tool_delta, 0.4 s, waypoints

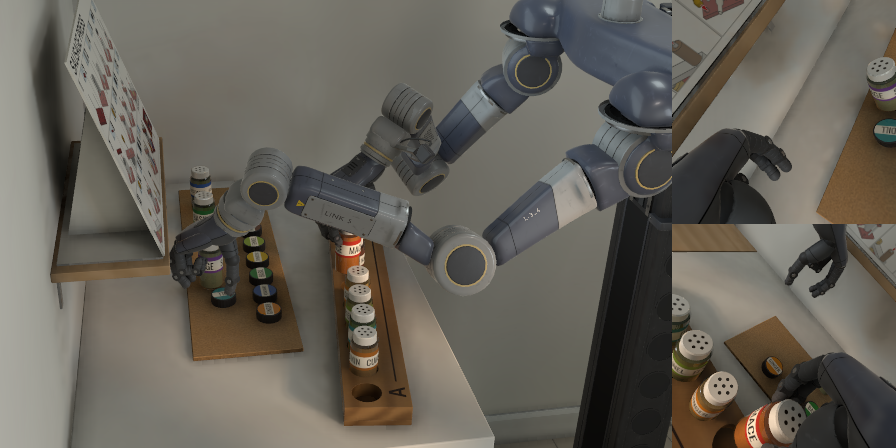R 41 776 1428, -1 100 0, -88 -1 -48, 34, tips 16 21 124, 25 70 125, 6 70 125, -10 43 56, -22 42 51. L -178 772 1253, 1 100 0, 92 -1 -40, 57, tips 15 -11 124, 24 -83 125, 6 -83 125, -10 -40 66, -21 -39 60. Base. Camera 1772, 1 47 88, 100 -3 0

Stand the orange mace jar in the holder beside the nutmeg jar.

R507494501501500500485t504540485i497480494m499479492r500500500l500500500 L493487503501499500501t500500500i500500500r500500499l500500500 B500500500
